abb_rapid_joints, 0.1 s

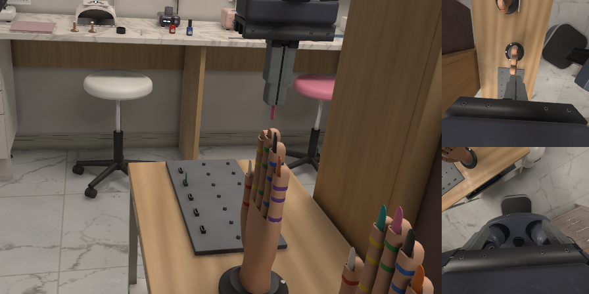R joints -39 15 22 78 -16 106 59, 287 -2 443, 0 0 -100, 0 -100 0, 110. L joints -2 28 4 66 -22 88 -59, 531 266 305, 0 0 -100, -91 -41 0, 1. Torso joints 507. Camera 552 -333 493, -12 90 -41, 98 18 9
T_ROB_R: MoveAbsJ [-38.6,15.4,22.3,77.5,-15.9,105.6,59.1], vmax, fine, tool0;
T_ROB_R: g_MoveTo 110.0;
T_ROB_L: MoveAbsJ [-1.7,28.0,3.9,66.2,-22.0,87.8,-59.1], vmax, fine, tool0;
T_ROB_L: g_MoveTo 1.0;
Set_torso [507.2];

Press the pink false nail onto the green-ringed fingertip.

T_ROB_L: MoveAbsJ [-1.7,27.9,3.9,66.4,-22.0,87.6,-59.1], vmax, fine, tool0;
T_ROB_L: g_MoveTo 0.0;
